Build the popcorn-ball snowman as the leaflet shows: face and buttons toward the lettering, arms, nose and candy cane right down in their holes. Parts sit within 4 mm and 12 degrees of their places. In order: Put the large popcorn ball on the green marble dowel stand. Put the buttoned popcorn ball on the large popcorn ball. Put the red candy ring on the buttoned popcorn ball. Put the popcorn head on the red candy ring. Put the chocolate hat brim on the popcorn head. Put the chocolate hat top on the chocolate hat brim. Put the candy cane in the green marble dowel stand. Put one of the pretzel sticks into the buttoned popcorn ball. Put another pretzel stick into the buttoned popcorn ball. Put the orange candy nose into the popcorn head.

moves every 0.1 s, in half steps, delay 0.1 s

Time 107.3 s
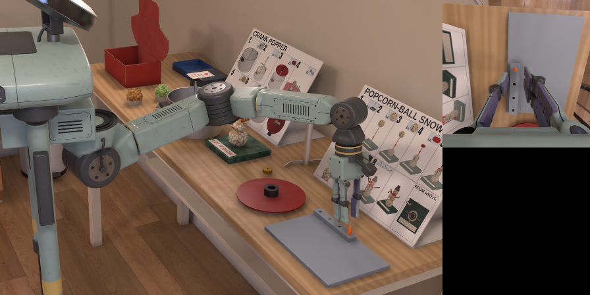C525 R585709609509598484414500449030e504664666

hold
hold
R503516499502484501489
R503532499502472501500
R504544498503474499500
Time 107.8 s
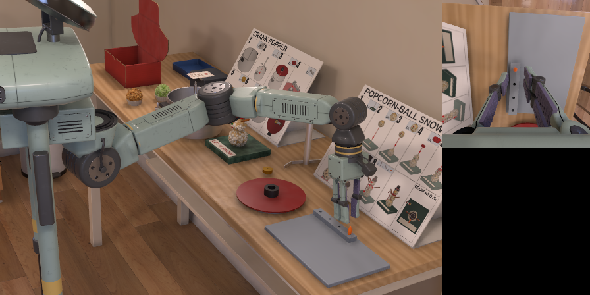C525 R585710610510598485416500446029e504665666

R503544499503484499500
R501528498
R501512498500498500500
hold
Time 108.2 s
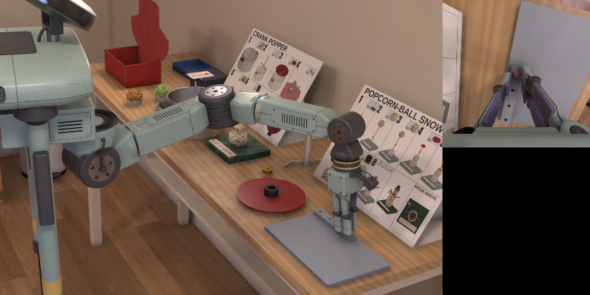C525 R585718609511599488424501435019e504667667

R500500500500500500481
hold
hold
hold
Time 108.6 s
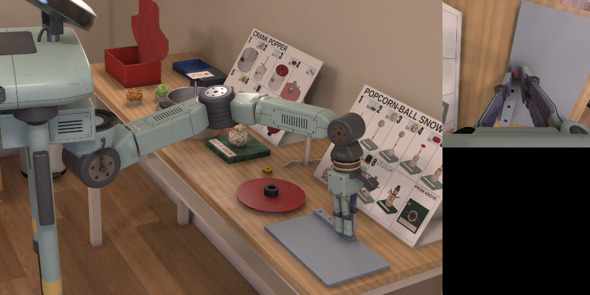C525 R586718609511599488424501435013e504667667

hold
hold
hold
hold
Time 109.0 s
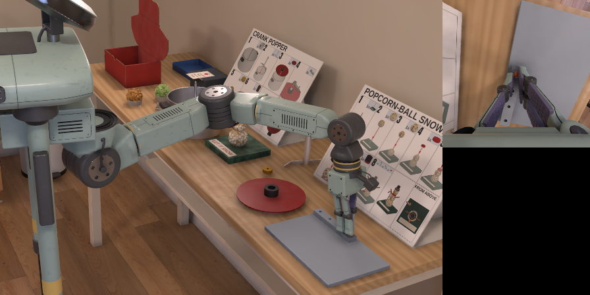C525 R586718609511599488424501435008e504667667

Re504516500
Re505534503
Re509550501
R500500500e508554498
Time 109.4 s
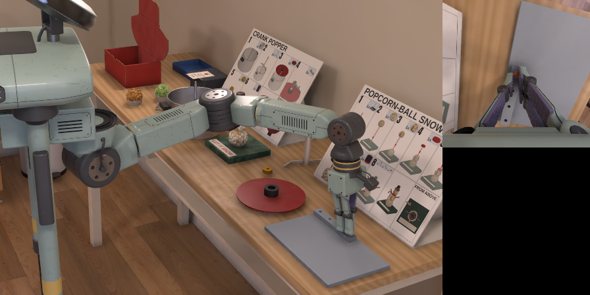C525 R586718609511599488424501435008e505670667

R500496500e508546495
R500482500e508518491
R498468503500498500500
R488470518498494496500
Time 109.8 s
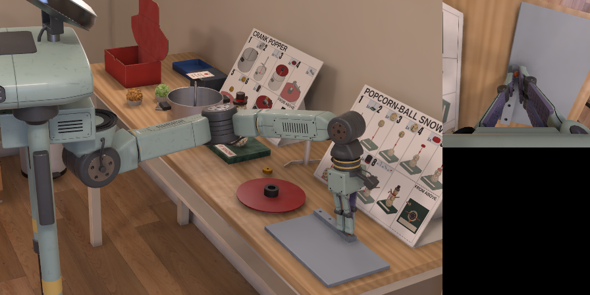C525 R586717609511599488424500435008e506679666

R475478539493490493500
R462482563488484490500
R448480581485480486500
R444480587483476482500
